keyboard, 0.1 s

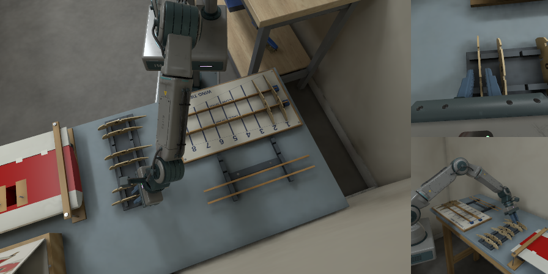R -229 825 126, -56 81 -19, -33 0 95, 20. Base. Camera 853, -1 93 37, 100 1 0

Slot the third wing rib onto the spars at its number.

-
